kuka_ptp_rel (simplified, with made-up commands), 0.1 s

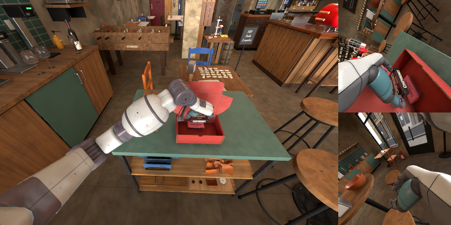R joints 28 124 -8 141 -112 105 37, 454 -590 1192, 60 -63 -50, -78 -60 -17, 30, tips 21 33 153, 30 83 155, 6 83 154. L joints 69 26 -43 110 45 -74 -31, 737 -14 921, 45 9 -89, -21 98 0, 66, tips 22 1 154, 21 -114 155, 9 -56 79. Torso joints 443. Head 15 42. Camera 214 21 1404, 71 18 -68, 25 -97 0

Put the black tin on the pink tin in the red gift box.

R: PTP_REL {A1 -0.13, A2 0.01, A3 0.14, A4 -0.02, A5 0.05, A6 0.04, A7 0.03}
R: GRIP(29.7)
L: PTP_REL {A1 -0.45, A2 -0.03, A3 -0.20, A4 -1.25, A5 -0.13, A6 1.28, A7 -0.91}
L: GRIP(50.5)
